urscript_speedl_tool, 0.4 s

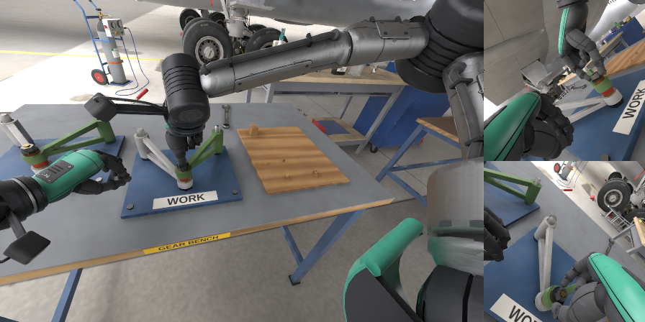R -110 281 322, 1 100 -1, -34 1 94, 15, tips 15 26 124, 15 68 125, 7 43 69, -10 41 63, -22 40 57. L -234 318 284, 23 80 55, -31 59 -74, 0, tips 15 -41 123, 21 -51 125, 4 -50 125, -12 -51 122, -27 -53 110. Base. Head -31 30. Camera 373, 7 64 77, 99 -11 0

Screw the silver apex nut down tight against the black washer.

speedl(in_tool([-0.001, -0.003, -0.001, -0.01, -0.02, -1.81]), a=5) # right
rq_move(216) # right
set_thumb([0.000, 0.000, 0.000]) # right
set_index([0.000, 0.000, 0.000]) # right
set_middle([0.000, 0.000, 0.003]) # right
set_ring([0.000, -0.001, 0.007]) # right
set_little([0.000, 0.000, 0.003]) # right
speedl(in_tool([0.000, 0.000, 0.000, 0.00, 0.00, 0.00]), a=5) # left
rq_move(255) # left
set_thumb([0.000, 0.000, 0.000]) # left
set_index([0.000, 0.000, 0.000]) # left
set_middle([0.000, 0.000, 0.000]) # left
set_ring([0.000, 0.000, 0.000]) # left
set_little([0.000, 0.000, 0.000]) # left
set_base([0.000, 0.000, 0.000])
set_head([0.00, 0.00])
